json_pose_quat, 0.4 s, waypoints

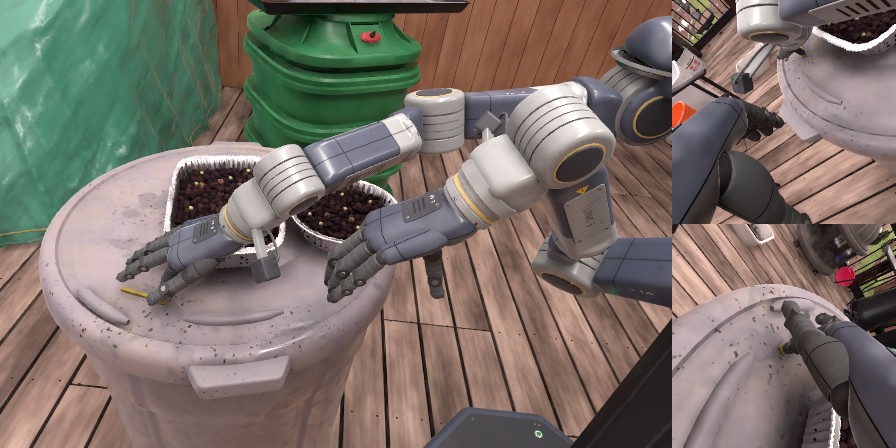R 696 3 832, 5 -20 -98, 98 19 1, 10, tips 56 103 76, 21 103 125, 4 154 102, -18 145 97, -39 121 88. L 451 88 962, 0 0 -100, -100 0 0, 96, tips 15 12 123, 21 -106 124, 4 -106 125, -13 -107 122, -28 -104 102. Camera 529 478 1327, -2 -81 -59, -99 -5 11
{"right": {"position": [0.696, 0.003, 0.832], "rotation": [0.085, 0.634, 0.766, -0.062], "gripper": 0.010, "thumb": [0.056, 0.103, 0.076], "index": [0.021, 0.103, 0.125], "middle": [0.004, 0.154, 0.102], "ring": [-0.018, 0.145, 0.097], "little": [-0.039, 0.121, 0.088]}, "left": {"position": [0.451, 0.088, 0.962], "rotation": [0.000, 0.707, -0.707, -0.002], "gripper": 0.096, "thumb": [0.015, 0.012, 0.123], "index": [0.021, -0.106, 0.124], "middle": [0.004, -0.106, 0.125], "ring": [-0.013, -0.107, 0.122], "little": [-0.028, -0.104, 0.102]}}

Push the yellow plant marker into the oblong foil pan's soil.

{"right": {"position": [0.689, 0.022, 0.830], "rotation": [0.078, 0.658, 0.745, -0.069], "gripper": 0.009, "index": [0.022, 0.101, 0.126], "ring": [-0.017, 0.145, 0.097], "little": [-0.040, 0.122, 0.086]}, "left": {"position": [0.451, 0.087, 0.962]}}
